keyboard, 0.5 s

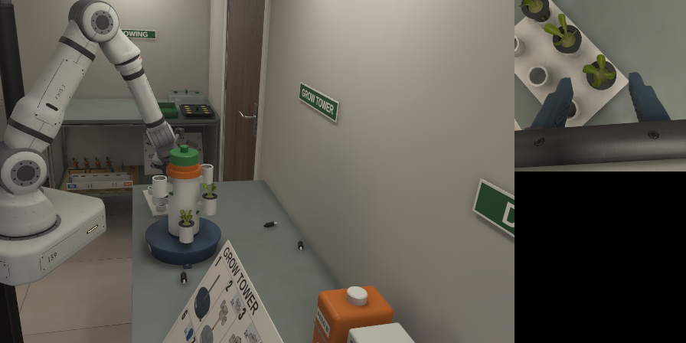R -231 579 1414, 16 83 54, 96 0 -27, 57. Base. Camera 1509, 2 36 93, 100 -6 0

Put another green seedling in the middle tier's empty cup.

> d6 f57 w20
